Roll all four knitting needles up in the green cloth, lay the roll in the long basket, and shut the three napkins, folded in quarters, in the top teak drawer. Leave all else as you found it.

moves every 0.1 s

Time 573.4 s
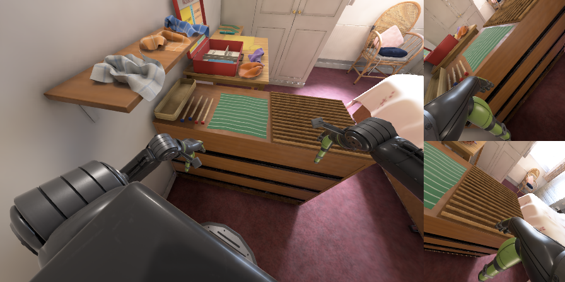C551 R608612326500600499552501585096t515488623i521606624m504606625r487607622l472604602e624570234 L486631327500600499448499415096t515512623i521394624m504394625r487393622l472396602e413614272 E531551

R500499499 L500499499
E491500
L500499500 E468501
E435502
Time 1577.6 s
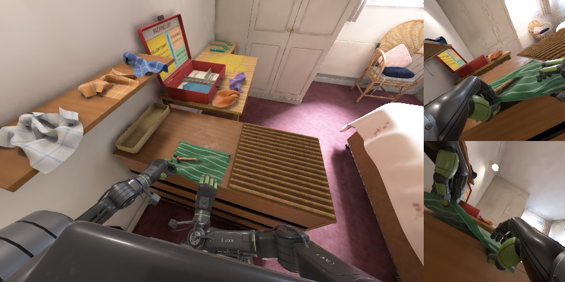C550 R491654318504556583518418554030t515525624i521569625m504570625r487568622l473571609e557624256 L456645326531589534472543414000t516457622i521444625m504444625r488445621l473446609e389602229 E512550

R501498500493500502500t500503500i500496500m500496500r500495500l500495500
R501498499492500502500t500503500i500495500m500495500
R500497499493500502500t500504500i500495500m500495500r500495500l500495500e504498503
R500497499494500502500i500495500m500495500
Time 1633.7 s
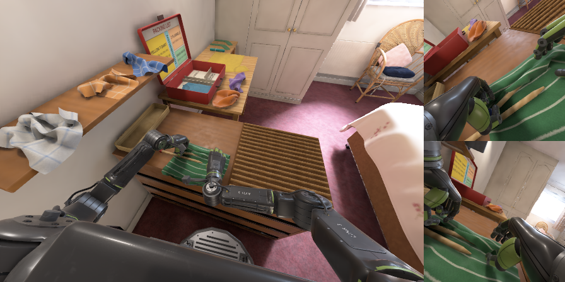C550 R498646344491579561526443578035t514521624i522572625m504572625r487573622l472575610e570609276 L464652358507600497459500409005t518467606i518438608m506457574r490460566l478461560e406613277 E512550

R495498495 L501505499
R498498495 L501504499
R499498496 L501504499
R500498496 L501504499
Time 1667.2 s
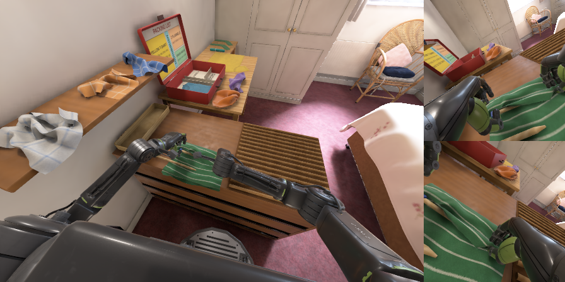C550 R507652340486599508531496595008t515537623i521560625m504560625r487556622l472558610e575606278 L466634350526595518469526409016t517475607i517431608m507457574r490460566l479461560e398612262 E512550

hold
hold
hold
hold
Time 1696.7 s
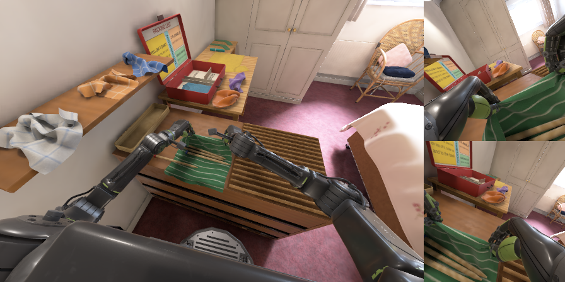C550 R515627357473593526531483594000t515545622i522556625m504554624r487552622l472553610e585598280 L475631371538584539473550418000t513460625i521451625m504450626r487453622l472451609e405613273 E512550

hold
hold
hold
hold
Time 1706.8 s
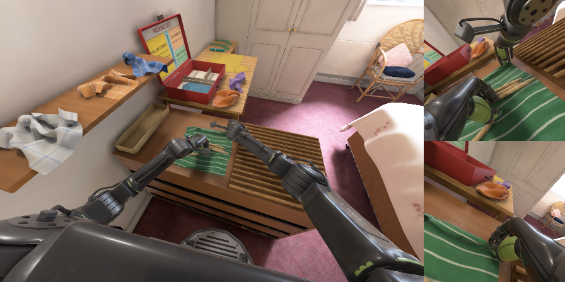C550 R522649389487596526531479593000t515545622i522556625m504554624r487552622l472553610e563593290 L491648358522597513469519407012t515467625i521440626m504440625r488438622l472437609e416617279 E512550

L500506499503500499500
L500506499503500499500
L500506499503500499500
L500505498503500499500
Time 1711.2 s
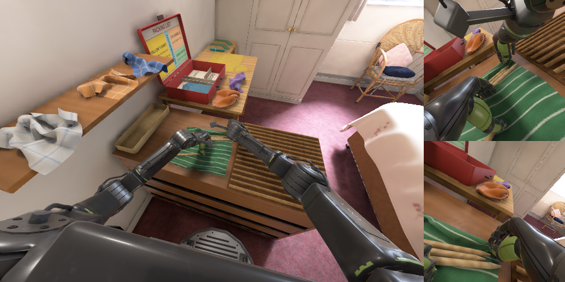C550 R522649389487596526531479593000t515545622i522556625m504554624r487552622l472553610e563593290 L492651364519598502468508405062t515493624i521416626m504416625r488415621l473414609e422615287 E512550

L498491496501500500500t500497500i500501500m500501500r500506500l500505500
L497491496t500490500i500504500m500502500r500505500l500504500
L496491496501500500500t500495500i500504500m500505500r500505500l500505500
L496493497501500499500t500496500i500504500r500504500
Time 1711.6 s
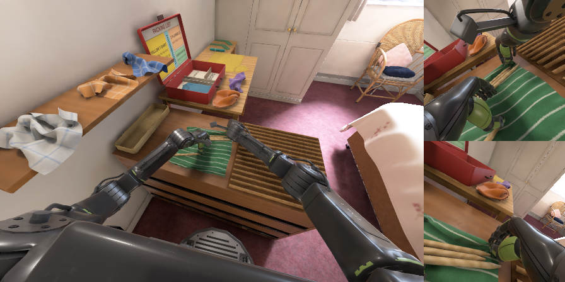C550 R522649389487596526531479593000t515545622i522556625m504554624r487552622l472553610e563593290 L491648363519598503469509406050t515485624i521420626m504420625r488421621l472420609e419614286 E512550

L495495498501500499500t500496500i500505500m500505500r500505500l500505500
L492496500502499500500i500505500m500505500r500504500
L488497502503498500500t500496500i500506500m500505500r500505500l500505500
L483498504503497499500t500496500i500506500m500505500r500505500l500505500
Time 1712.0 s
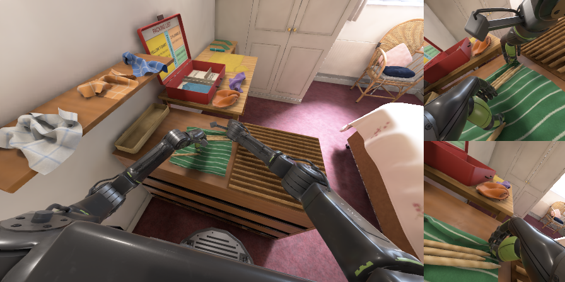C550 R522649389487596526531479593000t515545622i522556625m504554624r487552622l472553610e563593290 L486647364520598507471513405039t515481624i521427626m504426625r488427621l472426609e416614285 E512550

L479498505504497499500t500491500i500506500m500505500r500505500l500505500
L478498505504496499500t500496500i500506500m500505500r500505500l500505500
L479499505504496499500t500495500i500506500m500505500r500505500l500505500
L484499504504497499500t500496500i500506500m500505500r500505500l500505500
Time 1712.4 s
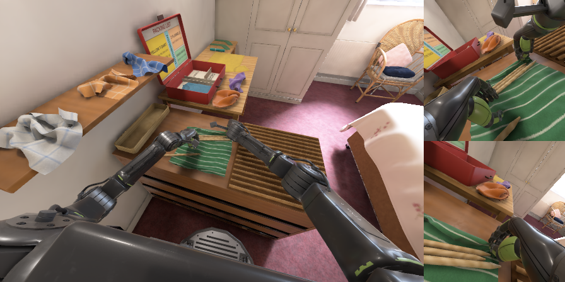C550 R522649389487596526531479593000t515545622i522556625m504554624r487552622l472553610e563593290 L477647367521597513476518405026t515474625i521434626m504433625r488434621l472432609e411613281 E512550

L489499503t500495500m500505500r500504500l500504500
L495500501501499500500t500495500m500504500
L498502500501499500500t500496499i500503499m500501499
L500504500t499500500i500501500m500501500
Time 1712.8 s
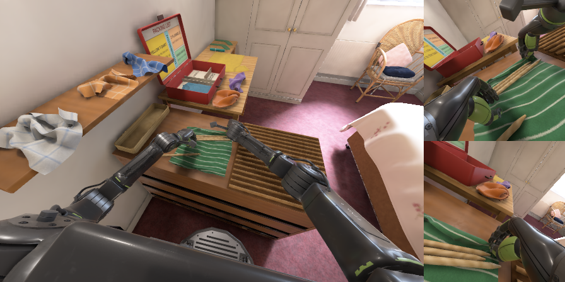C550 R522649389487596526531479593000t515545622i522556625m504554624r487552622l472553610e563593290 L475648368521596516478520405016t516469624i521439625m504437625r488437621l472435609e409613279 E512550

L501506500t499500500e499500501
Re500497502 L501507500i500499500
L501507500501500500500l500499500
L501506499i500499500
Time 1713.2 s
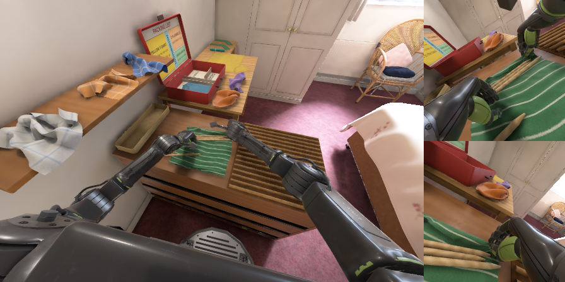C550 R522649389487596526531479593000t515545622i522556625m504554624r487552622l472553610e564593291 L475651368521596516478521405016t515469624i521438625m504437625r488437621l472435609e410613279 E512550

L501505499
hold
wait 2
L501499500t501503500i500498500m500498500r500498500l500498500
L501499501499500500500t501505500i500496500m500496500r500496500l500496500
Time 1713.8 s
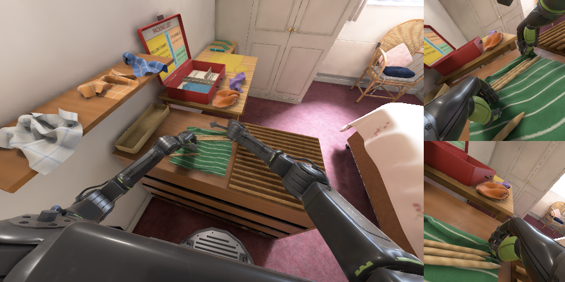C550 R522649389487596526531479593000t515545622i522556625m504554624r487552622l472553610e564593291 L475652369521596516478521405017t515469624i521437626m504437625r488437621l472434609e410614279 E512550

L501499501498500500500t501506500
L501499501t500507500i500496500m500496500r500496500l500496500
L501499502498500501500t500506501
L502499502t500507501i500496500m500496500r500496500l500497500
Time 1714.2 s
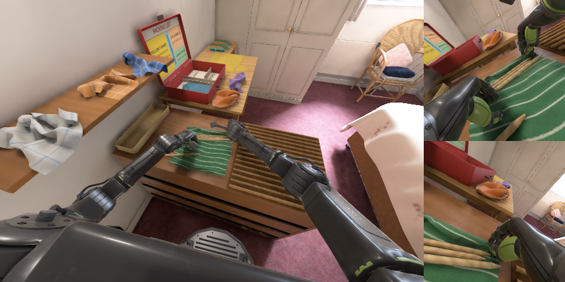C550 R522649389487596526531479593000t515545622i522556625m504554624r487552622l472553610e564593291 L475652369521597514478518404027t516475624i521432626m504432625r488432621l472429609e411613281 E512550

L502500502498500501500t500507501
L501500502498500500500t500508500i500496500m500496500r500496500l501496500
L501500502498500500500
L501500502498500501500t500508500i500497500m500497500r500496500l500496500
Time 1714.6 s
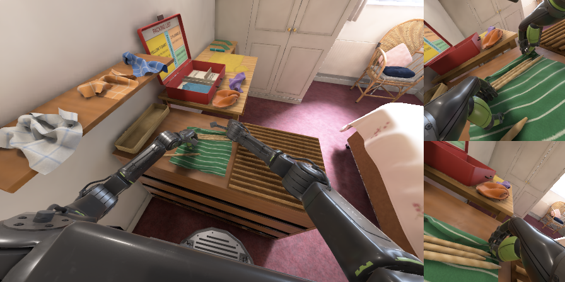C550 R522649389487596526531479593000t515545622i522556625m504554624r487552622l472553610e564593291 L476652371521597511478516404036t516479624i521428626m504428625r488428621l473426609e412612283 E512550

L502500502498500501500r500496500
L501500502498500500500t499507500i500497500m500497500r500496500l500497500
L501500501498500500500r500497500
L501500501t499507500i500496500m500496500r500495500l500496500
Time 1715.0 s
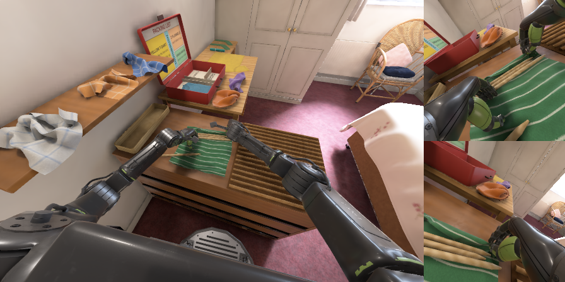C550 R522649389487596526531479593000t515545622i522556625m504554624r487552622l472553610e564593291 L476652372520598507477512403046t515485624i521424626m504424626r488424621l473422609e413612285 E512550

L501500501499500501500l500497500
Lr500498500
Lt500503500
Lt500502500r500501500
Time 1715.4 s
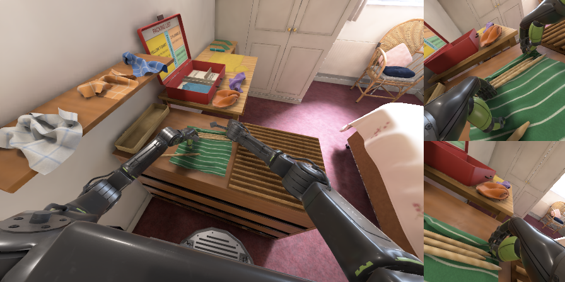C550 R522649389487596526531479593000t515545622i522556625m504554624r487552622l472553610e564593291 L476652372519598506477510403051t515488624i521422626m504422626r488420621l472419609e413611286 E512550

Lt500501500
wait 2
Lt500500501
hold
Lt500499500
Lt500499500
Lt500499500
Li500501500m500501500r500501500
L500498500t500496500i500502500r500507500l500507500
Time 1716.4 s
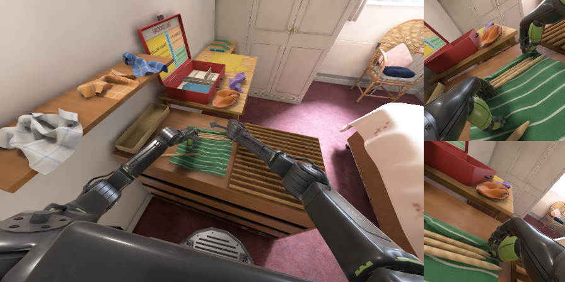C550 R522649389487596526531479593000t515545622i522556625m504554624r487552622l472553610e564593291 L476652372519598506477510403049t515487625i521422626m504422626r488422621l472419609e413611286 E512550

L500495499t501490499i500505499m500503499
L500492498t501485498i500508499m500505499
L499490497t501482497i500510499m501507499r500503500l500503500
L499490497t499503501i500499501m500500501r500499500l500500499
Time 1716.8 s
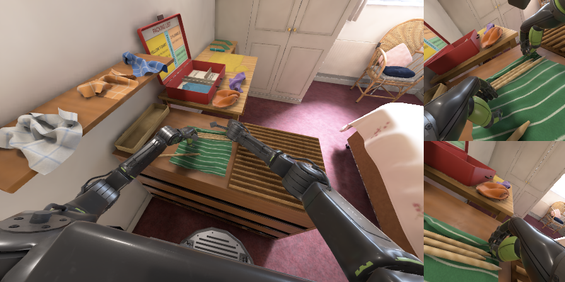C550 R522649389487596526531479593000t515545622i522556625m504554624r487552622l472553610e564593290 L475649372519598506477511403024t516469622i521432625m504428625r488429621l472427609e412611286 E512550

L499490497i500496501m500499501r500497500l500498500
L498490495t499512501i500493500m500497500r500495500l500495500
L495490493499499500500t500503500i500499500m500501500r500499500l500499500
L491490489498497501500t500504500i500497500m500497500r500497500l500497500
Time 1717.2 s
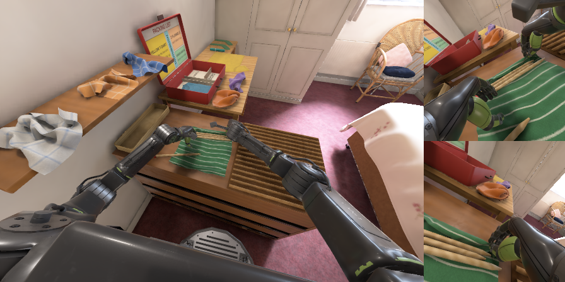C550 R522649389487596526531479593000t515545622i522556625m504554624r487552622l472553610e564593290 L474646369519598506479510403040t515481624i521426625m504426625r488425621l472424609e410610285 E512550

L488489486497496502500t500501500i500499500m500499500r500499500l500499500
L487489485495495502500t500503500i500497500m500496500r500497500l500496500
L487490485495494503500t500501500i500499500m500499500r500499500l500499500
L488492487496495503500t500503500i500497500m500497500r500497500l500497500
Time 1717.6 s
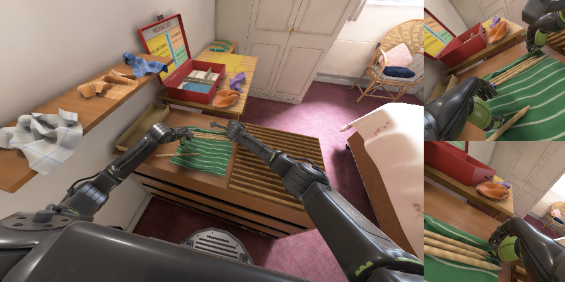C550 R522649389487596526531479593000t515545622i522556625m504554624r487552622l472553610e564593291 L468642363515599501486503401045t515483624i521423625m504423625r488422621l472420609e406608283 E512550

L490493489497496502500
L494495493497498501500
L499497496
hold
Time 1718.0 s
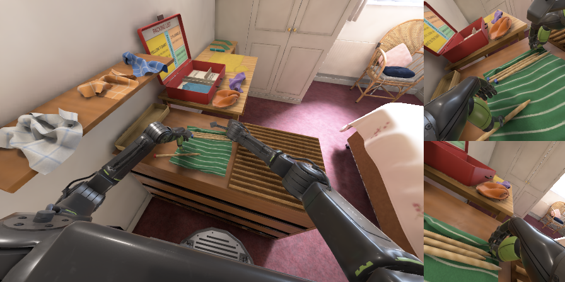C550 R522649389487596526531479593000t515545622i522556625m504554624r487552622l472553610e564593291 L465640361514599498489500401049t515485624i521421625m504421625r488420621l472419609e404608283 E512550

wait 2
Lt501502500i500498500m500501500
Lt500508501i498491501m500513493r500507498l501502500
Lt500517501i496483501m501529477r500523487l503518497
Lt500522499i495479498m502531459r502538464l506539480
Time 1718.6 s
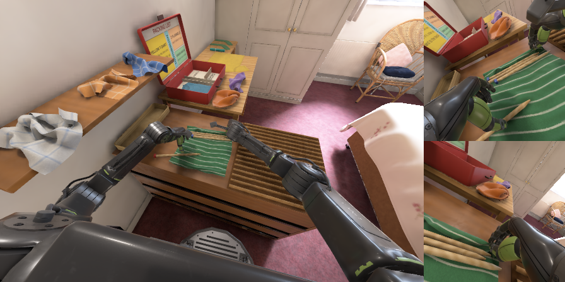C550 R522649389487596526531479593000t515545622i522556625m504554624r487552622l472553610e564593291 L465640361514599498489500401058t515498625i518406627m505445608r488439612l475432607e404607283 E512550

Lt500518498i496484497m502517463r502528456l505538459
Lm501506479r502513466l501521460
Lm500501491l502502474
Lm500501495r501501493l502499492
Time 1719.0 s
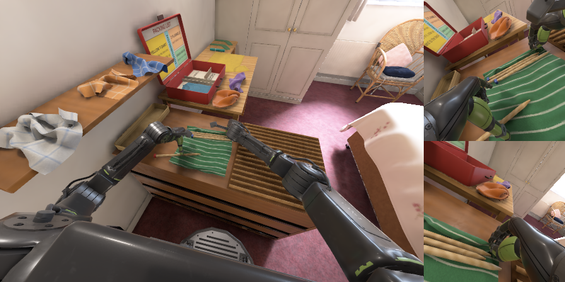C550 R522649389487596526531479593000t515545622i522556625m504554624r487552622l472553610e564593291 L465640361514599498489500401071t515512623i515394624m506456578r490460571l478462564e404607283 E512550

Lr500499495l501499496
L500499499t500495502i500506502
L499500498501499500500r500500498
L497502497501498501500t500492501i500508501
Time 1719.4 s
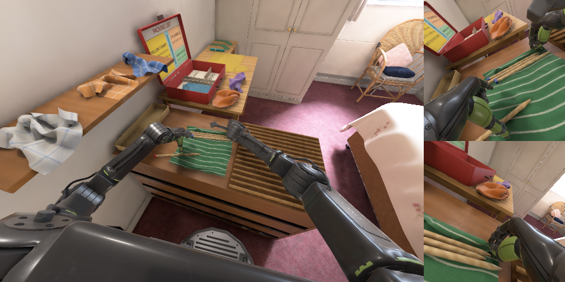C550 R522649389487596526531479593000t515545622i522556625m504554624r487552622l472553610e564593290 L465641360514599499490500401064t515507624i515400625m506456575r490460566l479461560e404608282 E512550

L496504496500497501500t500495500i500504500
L495505495500496501500t500492500i500508500
L495505494500496502500t501492498i500504500
L495505494500496502500i500507497
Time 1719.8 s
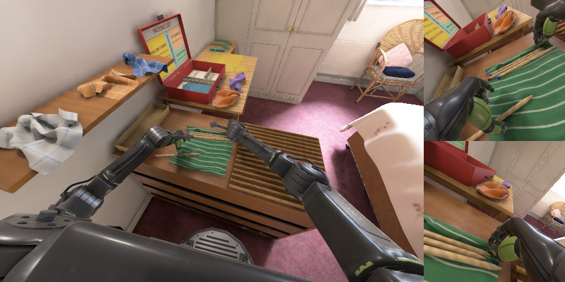C550 R522649389487596526531479593000t515545622i522556625m504554624r487552622l472553610e564593291 L463643359512599499495500400051t515498624i515408626m506456575r490460566l479461560e404609280 E512550

L495506494500496502500t500495495i500510488
L494506494500496502500t500493490
L494506495500496502500t500489485i501508487
L494506495500496502500t501488488i501508492
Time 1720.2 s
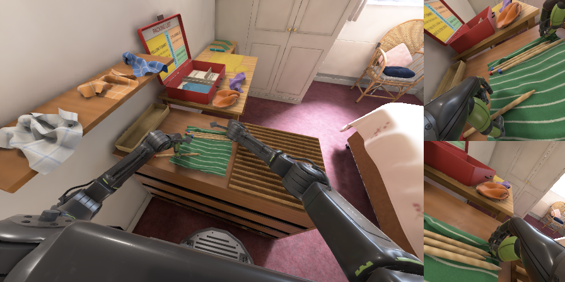C550 R522649389487596526531479593000t515545622i522556625m504554624r487552622l472553610e564593291 L460647357509600500501500400031t516486611i516422610m506456575r490460566l479461560e403610277 E512550

L495505495500496501500t501491494i501506497
L496504495500497501500t500499499i500500501m500500499l500500499
L497503496500498501500t500497499i500505499l500499500
L498502497500498501500t501491499i501507499
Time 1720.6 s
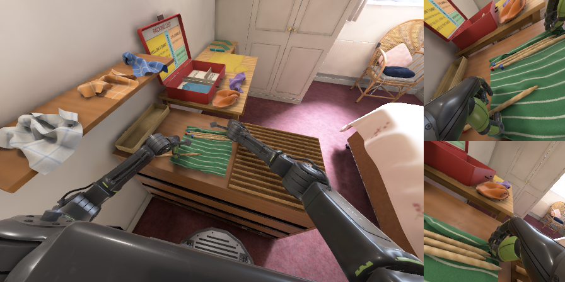C550 R522649389487596526531479593000t515545622i522556625m504554624r487552622l472553610e564593291 L458649355508600500506500400022t516479607i516428608m506456574r490460566l479461559e403610275 E512550

L499500498
Li501505500
Lt500503499i501504498
Lt500499498i501508497m500500497r500500498l500500498
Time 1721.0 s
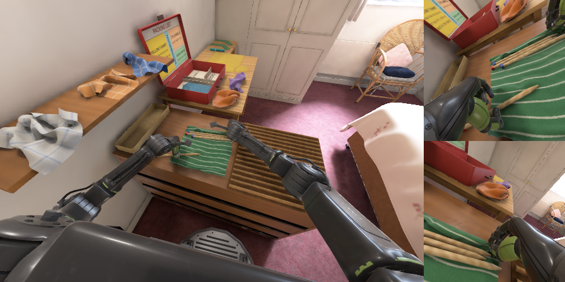C550 R522649389487596526531479593000t515545622i522556625m504554624r487552622l472553610e564593291 L457649355507600500506500400013t517474606i518435607m506456574r490460566l479460560e403611275 E512550

Lt500499500i500501500m500500501r500499500l500501500
hold
L500499499t500498500i500501500m500500501r500499500l501500500
L500501499t500500501i500499500m500500501r500500501l500499500
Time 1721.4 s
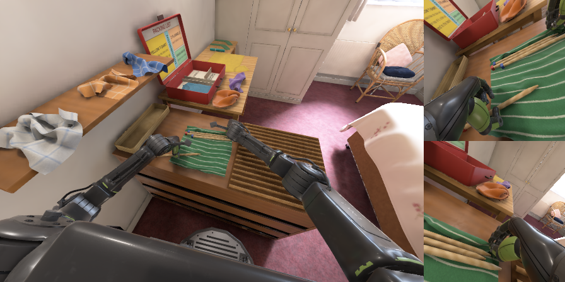C550 R522649389487596526531479593000t515545622i522556625m504554624r487552622l472553610e564593291 L457649355507600500506500400009t517471606i518436607m506456574r490459565l479461559e403611275 E512550

L500504499500501500500
L500506498l500500501
L499507498
L499506499501501500500m500500499
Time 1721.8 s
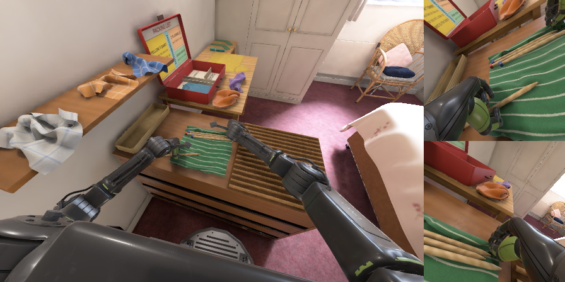C550 R522649389487596526531479593000t515545622i522556625m504554624r487552622l472553610e564593291 L457652355507600500505500400011t517471607i518435607m506457575r490460567l479461560e402611274 E512550

L500506499t500500499
L500505499
L501505499
L501505499
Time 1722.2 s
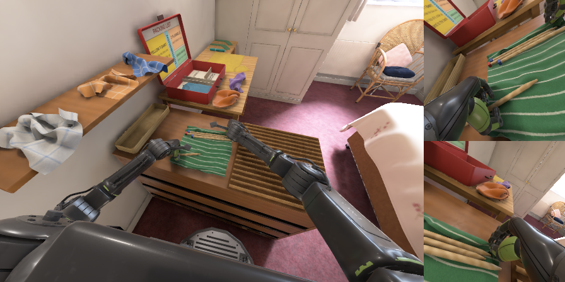C550 R522649389487596526531479593000t515545622i522556625m504554624r487552622l472553610e564593291 L457655355507600501505500400011t517471606i518435607m506457574r490460567l479461560e403611273 E512550

L501505499
L500503499
L500502499
hold
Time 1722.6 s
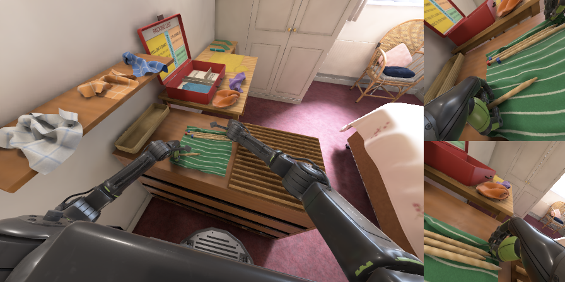C550 R522649389487596526531479593000t515545622i522556625m504554624r487552622l472553610e564593291 L457657355507600501505500400011t517471606i518435607m506457574r490460567l479461560e403612272 E512550

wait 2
Lt500495500i500504500
hold
Li500504500
Li500504500
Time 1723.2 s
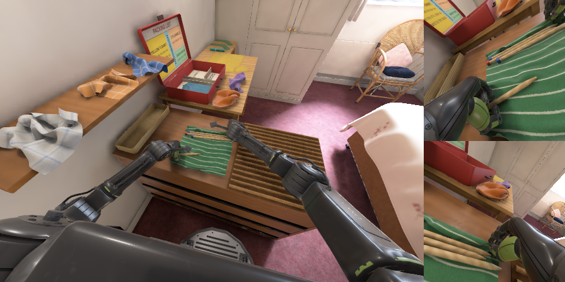C550 R522649389487596526531479593000t515545622i522556625m504554624r487552622l472553610e564593291 L457657355507600501505500400005t517467606i518438607m506457574r490460567l479461560e403612272 E512550

Lt500499500i500504500
Lt500498500i500505500
Lt500497500i500505500
Lt500501500i500501500
Lt500499498i500502498m500500499r500500498l500500499
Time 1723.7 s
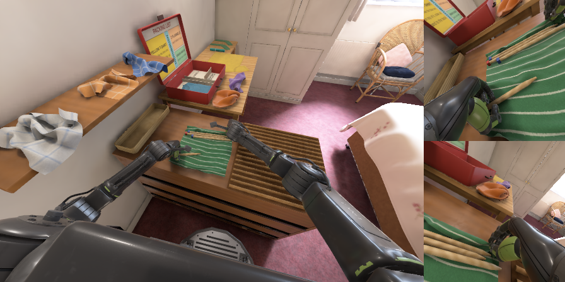C550 R522649389487596526531479593000t515545622i522556625m504554624r487552622l472553610e564593291 L457657355507600501505500400001t517466606i518442608m506457574r490460567l479461560e403612272 E512550

Lt501496497i501504497m500500497r500500497l500500497
Lm500500497l501500497
Lt501495499i501505498m500500497r500500497l501500497
Lm500500497r500500497
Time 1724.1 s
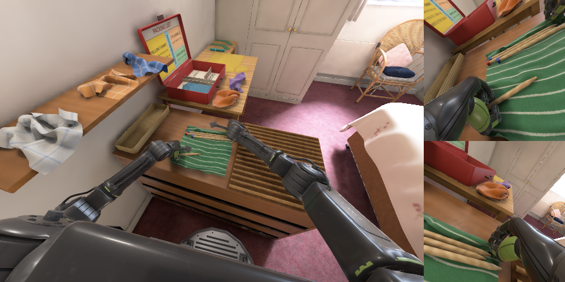C550 R522649389487596526531479593000t515545622i522556625m504554624r487552622l472553610e564593291 L457657355507600501505500400000t518465605i519443607m506457570r491460563l479461557e403612272 E512550

Lm500500497l500500498
Lm500500497r499500497l500500498
Lm500500497l500500498
Lm500500497r500500497l500499498
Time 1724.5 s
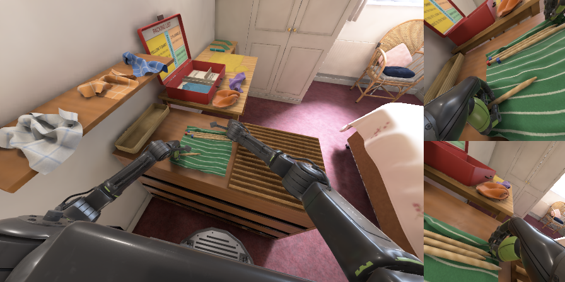C550 R522649389487596526531479593000t515545622i522556625m504554624r487552622l472553610e564593291 L457657355507600501505500400000t518465606i519443608m506457566r490460559l479460554e403612272 E512550

hold
Lm500499498r500499498l500499498
hold
L501497499
L501495499m500499499r500499499l500499499
L501493499
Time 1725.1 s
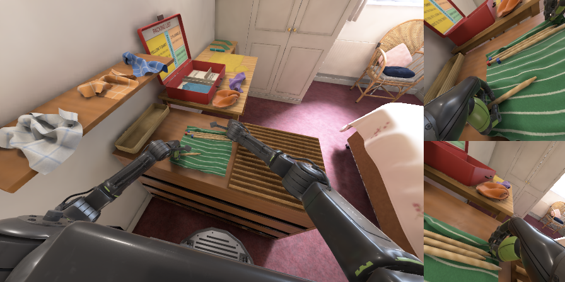C550 R522649389487596526531479593000t515545622i522556625m504554624r487552622l472553610e564593291 L457656355507600501505500400001t518465606i519443608m506455563r490459557l478459552e403612273 E512550

L501491500501501501500
L502490500r499498499
L502490499501500500500
L501490499501500500500
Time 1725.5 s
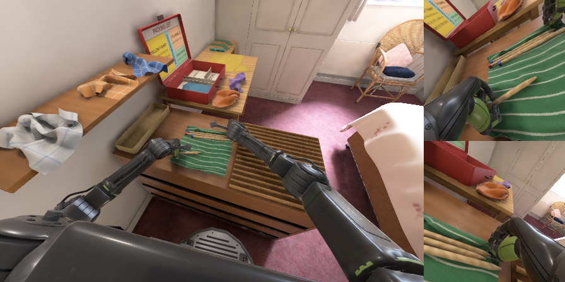C550 R522649389487596526531479593000t515545622i522556625m504554624r487552622l472553610e564593291 L457653355507600502504501400001t518465606i519443608m506455563r490457556l478458551e402611273 E512550

L501490499
L501490500501501500500
L501491500
L501492499501500500500e497497503
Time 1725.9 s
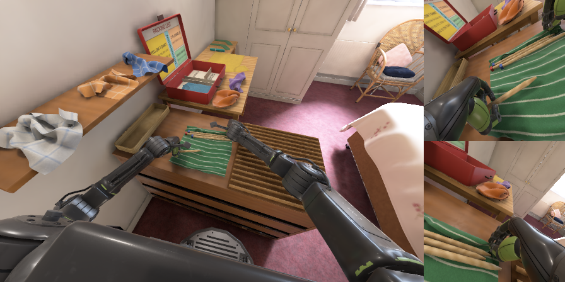C550 R522649389487596526531479593000t515545622i522556625m504554624r487552622l472553610e564593291 L457649355507600503503503400001t518465606i519443608m506455563r490457556l478458551e402610274 E512550

L501494499501500500500
L501496499
hold
hold
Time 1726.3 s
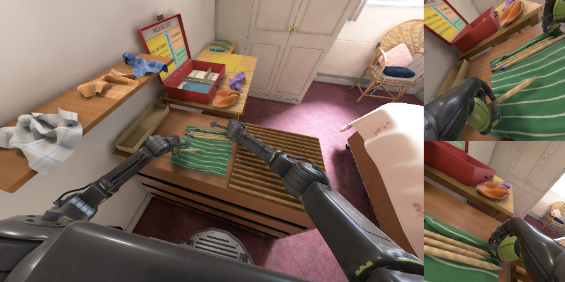C550 R522649389487596526531479593000t515545622i522556625m504554624r487552622l472553610e564593291 L458647355507600504503503400001t518465606i519443608m506455563r490457556l478458551e401610274 E512550

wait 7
L506498502501501500500
L511497504501502500500
L514497506501503499500
L515497507501503499500
